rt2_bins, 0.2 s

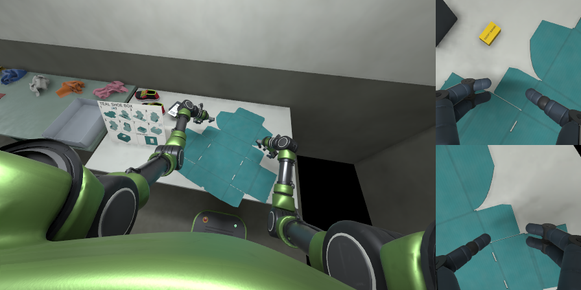R 575 -200 885, 15 -3 -99, -57 -82 -7, 53, tips 0 -36 132, 12 34 134, -12 34 134. L 735 223 889, 34 -2 -94, 11 -99 7, 52, tips 0 35 133, 12 -34 134, -12 -34 134. Base. Camera 100 12 1702, 49 9 -87, 18 -98 0

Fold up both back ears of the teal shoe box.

0 128 128 113 128 128 128 148 128 128 128 128 128 128 128 128 128 128 128 113 128 128 128 150 128 128 128 128 128 128 128 128 128 128 128 128
